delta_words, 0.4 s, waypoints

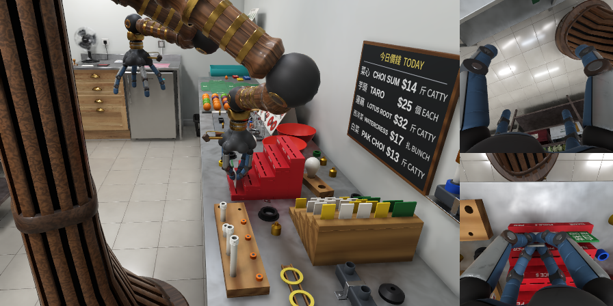R 32 534 1047, -2 100 2, 64 -1 77, 5, tips 0 -13 178, 12 -1 178, -1 11 178, -12 0 178. L -413 325 1502, 0 100 0, 50 0 -87, 195, tips 0 110 179, 110 0 179, 0 -110 179, -110 0 179. Base. Camera 602, 1 39 92, 100 -2 0

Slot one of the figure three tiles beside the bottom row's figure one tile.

R down 10 tipaway 0 close 4t499508495i486505492m503485492r515499491 L right 0 B500500500
